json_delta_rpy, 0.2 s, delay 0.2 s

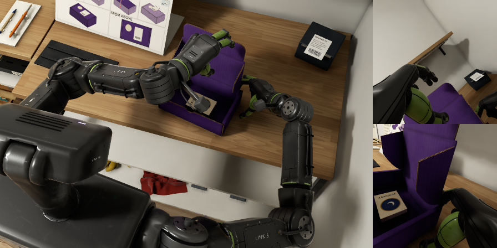R 566 -204 48, -7 50 -86, 85 47 21, 80, tips 15 0 124, 24 94 125, 6 94 125, -10 40 66, -22 39 60. L 517 -136 278, 61 -22 -76, -72 25 -65, 67, tips 15 -6 124, 24 -88 125, 6 -88 125, -10 -40 67, -22 -39 60. Base. Camera -109 -288 1068, 46 18 -87, 37 -93 1

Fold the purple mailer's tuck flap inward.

{"left": {"position": {"x": 0.7, "y": 1.8, "z": -4.1}, "rotation": {"roll": -0.6, "pitch": -3.3, "yaw": 1.9}, "grip": 0.83, "thumb": {"thumb_x": 0.0, "thumb_y": 2.7, "thumb_z": 0.0}, "index": {"index_x": 0.0, "index_y": -2.6, "index_z": 0.0}, "middle": {"middle_x": 0.0, "middle_y": -2.8, "middle_z": 0.0}}}
